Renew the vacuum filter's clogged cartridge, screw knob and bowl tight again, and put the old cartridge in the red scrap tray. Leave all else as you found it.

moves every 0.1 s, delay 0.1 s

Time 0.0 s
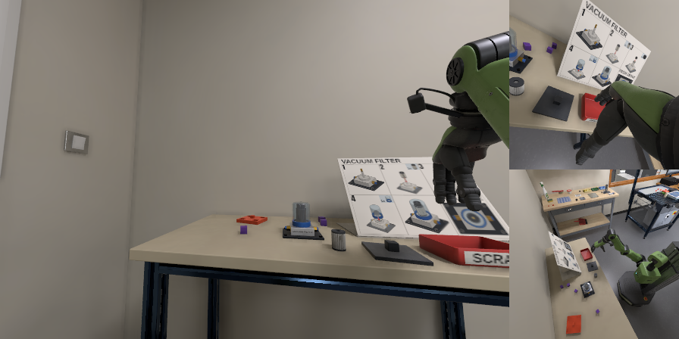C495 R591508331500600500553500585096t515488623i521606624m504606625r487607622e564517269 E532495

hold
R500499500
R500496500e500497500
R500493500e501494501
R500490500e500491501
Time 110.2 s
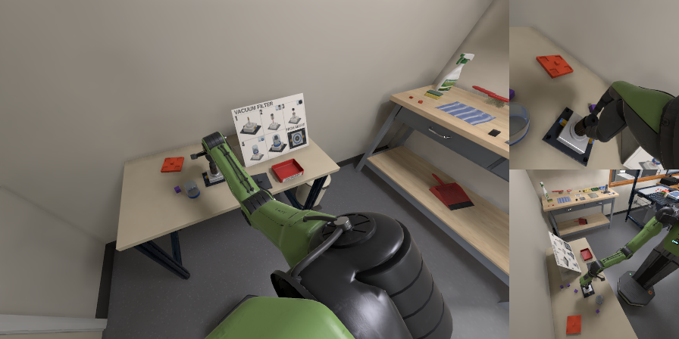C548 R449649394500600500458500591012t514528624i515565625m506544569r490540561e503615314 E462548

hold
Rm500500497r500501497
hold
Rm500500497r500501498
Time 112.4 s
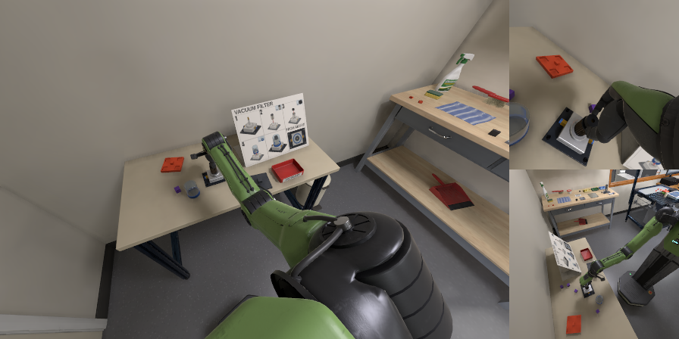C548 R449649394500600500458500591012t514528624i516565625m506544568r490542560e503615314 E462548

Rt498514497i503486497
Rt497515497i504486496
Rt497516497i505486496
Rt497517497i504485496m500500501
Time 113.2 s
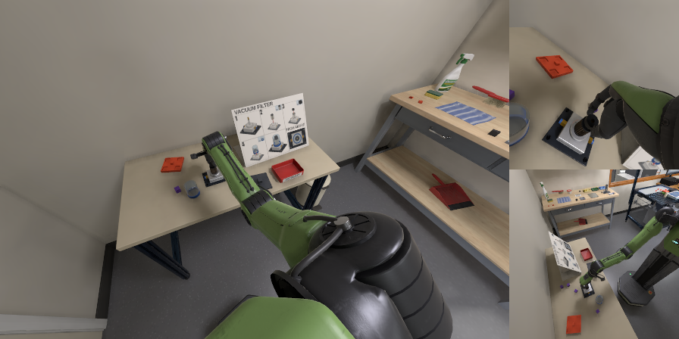C548 R449649394500600500458500591004t502533624i527560625m506544570r490542561e503615314 E462548

Rt496499500i504501500
Rt495498500i504502500
Rt499496500i500504500
Rt506493500i494507500
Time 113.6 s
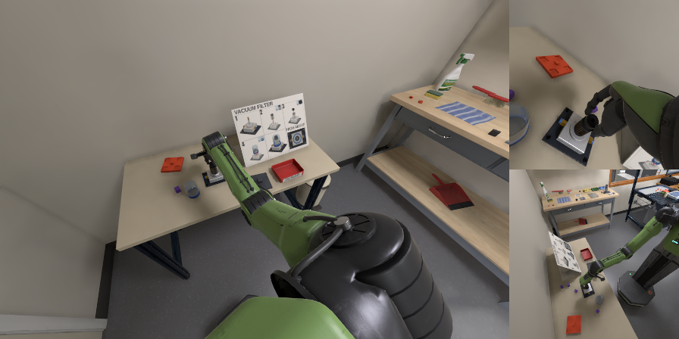C548 R449649394500600500458500591005t497532624i532561625m506544570r490542561e503615314 E462548

Rt513492500i487508500
Rt515493500i486506500
Rt511499499i491500499
Rt505507499i496492499
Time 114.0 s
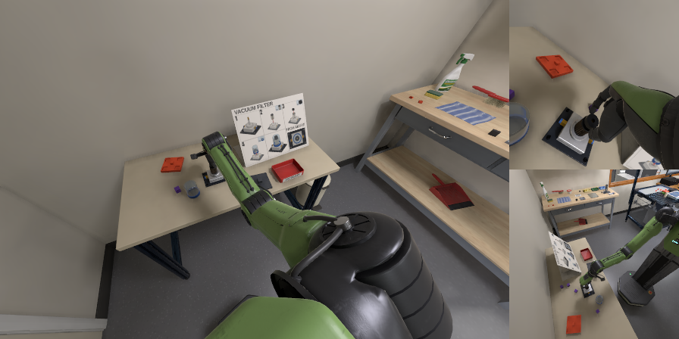C548 R449649394500600500458500591018t511524624i518570625m506544570r490542561e503615314 E462548

Rt502514497i500486497
Rt501515497i501486497
Rt498514497i502487497
Ri503487497
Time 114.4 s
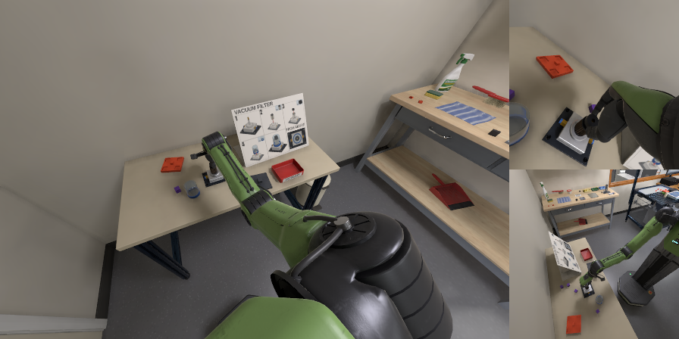C548 R449649394500600500458500591011t513528624i515565625m506544570r490542561e503615314 E462548

Rt498514497i504486496
Rt497515497i504486496
Rt497516497i504485496
Rt498517497i503485496
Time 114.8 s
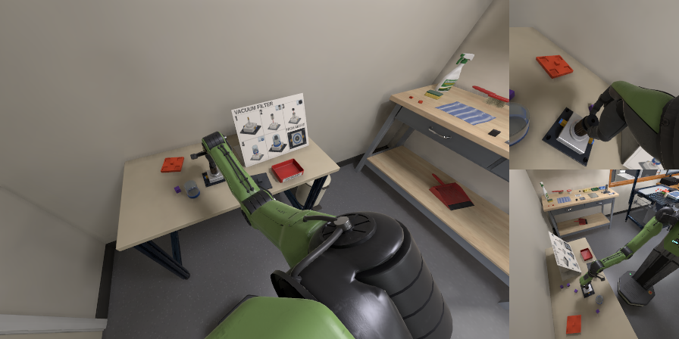C548 R449649394500600500458500591010t508529624i521564625m506544570r490542561e503615314 E462548

Rt500518497i502485496
Rt501517497i500485495
Rt503517497i498485495
Rt496501500i504499500
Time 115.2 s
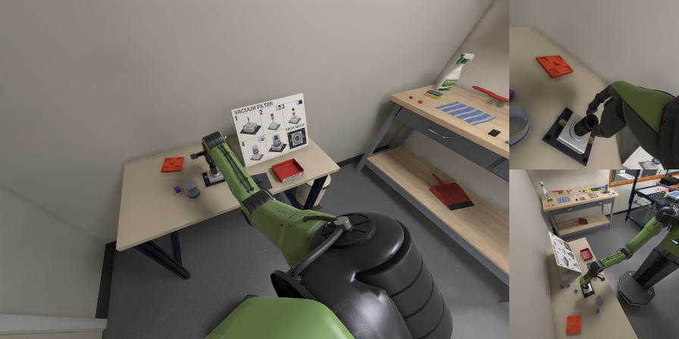C548 R449649394500600500458500591003t501534624i528560625m506544570r490542561e503615314 E462548

Rt495498500i505502500
Rt497496500i503503500
Rt503494500i497506500
Rt510492500i489508500
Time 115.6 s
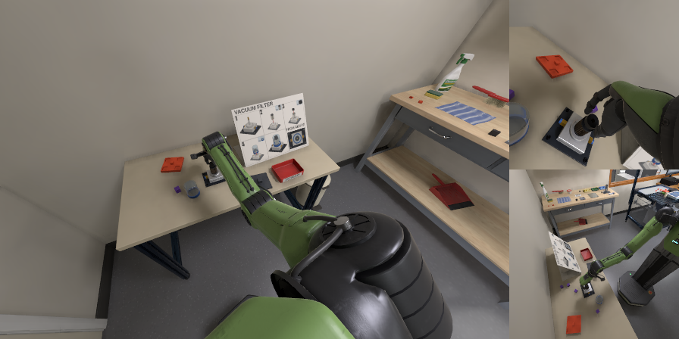C548 R449649394500600500458500591008t498531624i531563625m506544570r490542561e503615314 E462548

Rt515492500i486507500
Rt512496500i488503500
Rt507504499i494496499
Rt504512498i499488498
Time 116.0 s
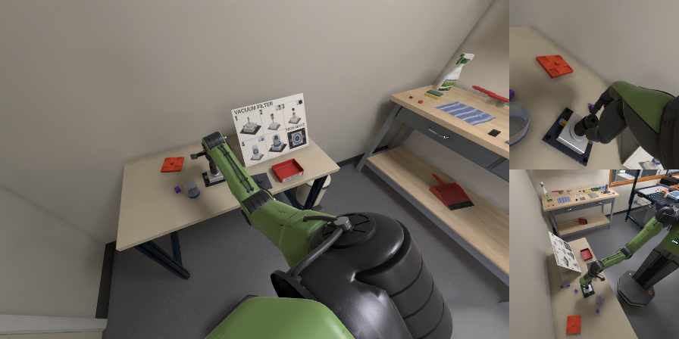C548 R449649394500600500458500591016t513525624i516568625m506544570r490542561e503615314 E462548

Rt502515497i501485497
Rt499514497i502486497
hold
Rt498514497i503487496
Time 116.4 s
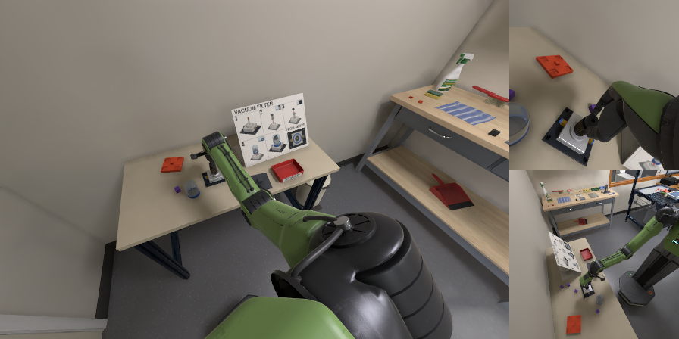C548 R449649394500600500458500591011t513528624i516565625m506544570r490542561e503615314 E462548

Rt498515497i504486496
Rt497516497i504486496
Rt498517497i504485496
Rt499517497i503485496
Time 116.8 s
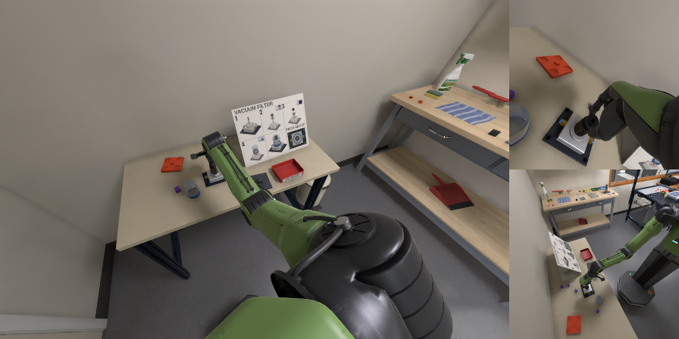C548 R449649394500600500458500591009t507530625i522563626m506544570r490542561e503615314 E462548

Rt500517497i501484496
Rt503517497
Rt497502500i503498500
Rt495499500i504501500
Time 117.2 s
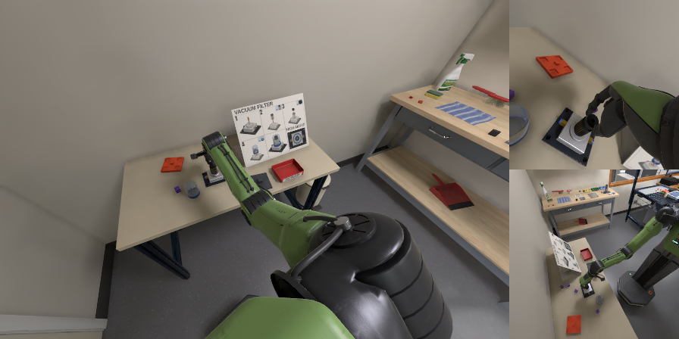C548 R449649394500600500458500591003t501534624i528560626m506544570r490542561e503615314 E462548

Rt496498500i504502499
Rt500495500i499505500
Rt508493500i493508500
Rt514492500i487508500
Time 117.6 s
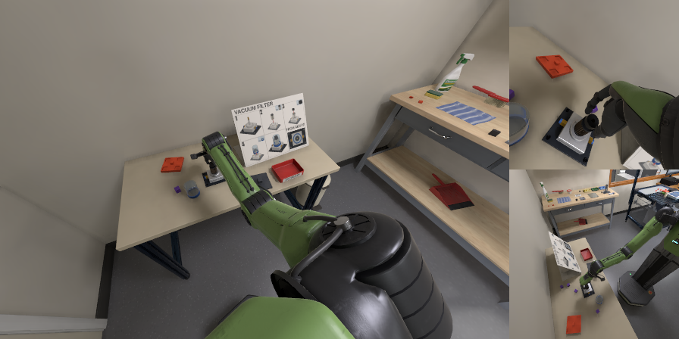C548 R449649394500600500458500591010t500529624i528565626m506544570r490542561e503615314 E462548

Rt514494500i487505500
Rt509500499i492499499
Rt504509498i497491498
Rt502515497i500485497
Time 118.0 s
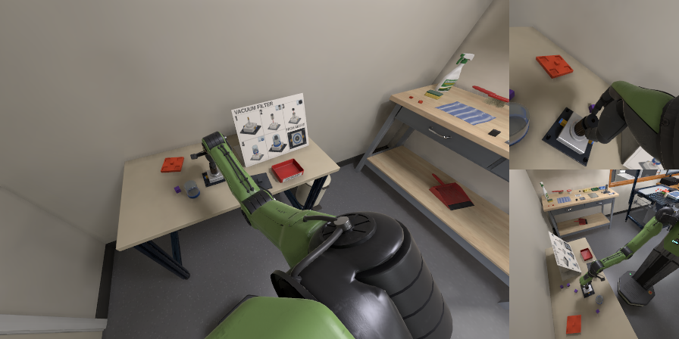C548 R449649394500600500458500591014t514527624i516566625m506544570r490542561e503615314 E462548

Rt499514497i502486497
Rt498513497i502487497
Rt498514497i503487497
Rt498514497i504487496
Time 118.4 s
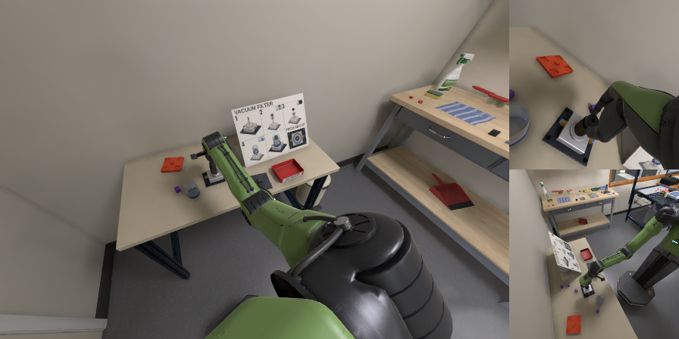C548 R449649394500600500458500591011t512528624i517564625m506544570r490542561e503615314 E462548

Rt497515497i504486496
Rt498516497i504486496
Rt499517497i502485496
Rt500517497i501485496
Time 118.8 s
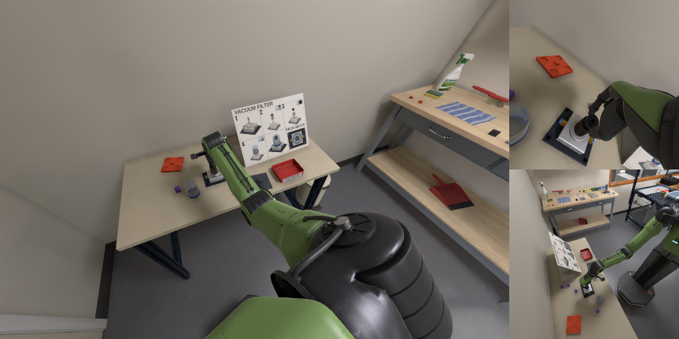C548 R449649394500600500458500591008t505531624i525562625m506544570r490542561e503615314 E462548

Rt502517498i499485496
Rt496504500i503497500
Rt496500500i504500500
Rt495499500i504502500
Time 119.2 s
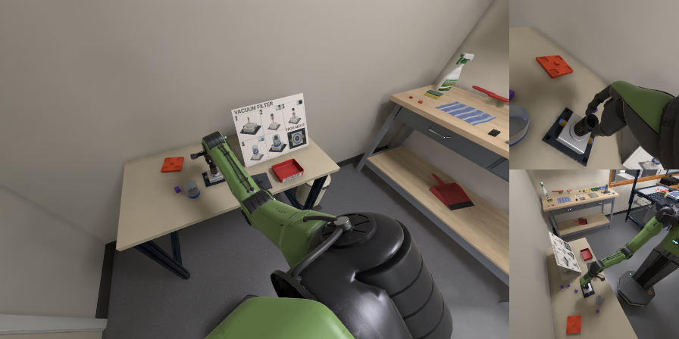C548 R449649394500600500458500591003t499534624i530560626m506544570r490542561e503615314 E462548

Rt498497500i501504500
Rt505493500i495507500
Rt512492500i488508500
Rt515492499i486506499
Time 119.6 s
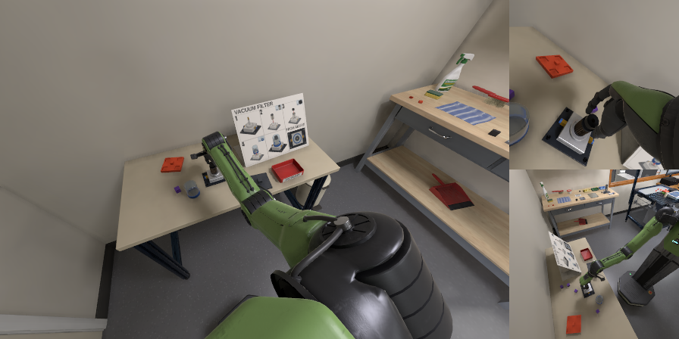C548 R449649394500600500458500591013t503528625i526567626m506544570r490542561e503615314 E462548

Rt512497499i490501499
Rt506505499i495494499
Rt503513498i500487498
Rt501515497i501485497
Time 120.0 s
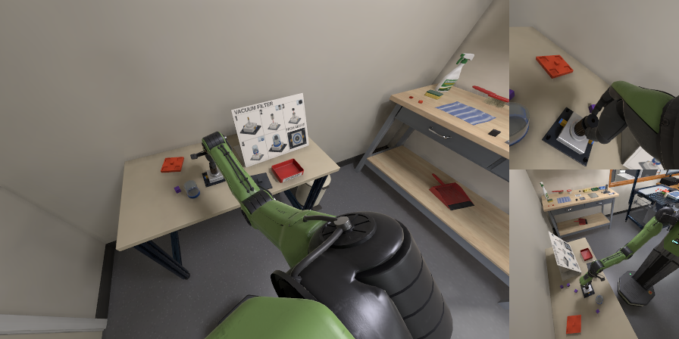C548 R449649394500600500458500591012t514527624i516565625m506544570r490542561e503615314 E462548

Rt498514497i502487497
Ri503487496
Rt498514497i504487496
Rt498515497i504486496
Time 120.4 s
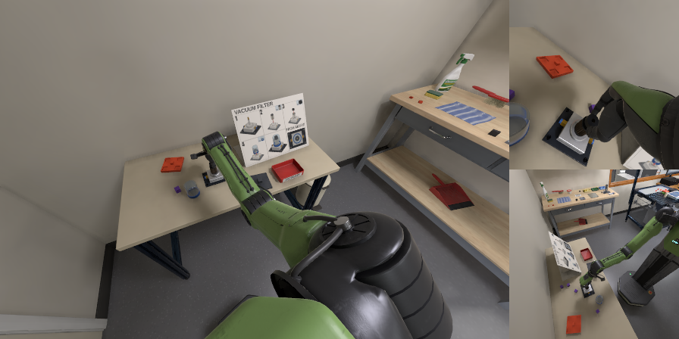C548 R449649394500600500458500591011t511528624i518564625m506544570r490542561e503615314 E462548

Rt498516497i504486496
Rt498517497i503485496
Rt499517497i502485496
Rt501517498i500485496
